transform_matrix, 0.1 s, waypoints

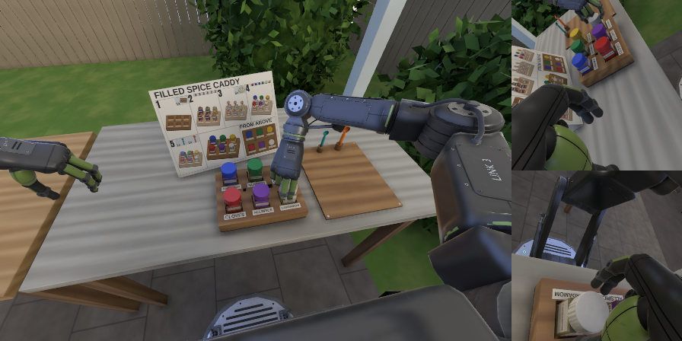R 406 -173 101, -1 -1 -100, -89 46 1, 60, tips 15 9 124, 23 84 125, 6 84 125, -10 40 66, -22 39 60. L 411 333 211, -1 0 -100, -17 99 0, 61, tips 15 -9 125, 24 -85 126, 6 -85 125, -10 -40 66, -21 -39 60. Base. Head -11 50. Camera 99 -14 566, 63 -12 -77, -19 -98 0
right matrix: -0.460 -0.888 -0.010 0.406 -0.888 0.460 -0.006 -0.173 0.010 0.006 -1.000 0.101; gripper: 0.060; thumb: 0.015 0.009 0.124; index: 0.023 0.084 0.125; middle: 0.006 0.084 0.125; ring: -0.010 0.040 0.066; little: -0.022 0.039 0.060
left matrix: -0.985 -0.170 -0.008 0.411 -0.170 0.985 0.000 0.333 0.007 0.001 -1.000 0.211; gripper: 0.061; thumb: 0.015 -0.009 0.125; index: 0.024 -0.085 0.126; middle: 0.006 -0.085 0.125; ring: -0.010 -0.040 0.066; little: -0.021 -0.039 0.060
base: 0.000 0.000 0.000
head: -0.190 0.873

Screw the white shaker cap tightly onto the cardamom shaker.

right matrix: -0.466 -0.885 -0.008 0.407 -0.884 0.466 -0.011 -0.172 0.014 0.001 -1.000 0.099; gripper: 0.052; thumb: 0.015 0.015 0.124; index: 0.023 0.079 0.125; middle: 0.006 0.080 0.125; little: -0.021 0.039 0.059
left matrix: -0.986 -0.167 -0.007 0.412 -0.167 0.986 0.001 0.333 0.007 0.002 -1.000 0.211; gripper: 0.062; thumb: 0.015 -0.008 0.125; index: 0.023 -0.086 0.125; middle: 0.006 -0.086 0.125; ring: -0.010 -0.041 0.065
head: -0.187 0.873
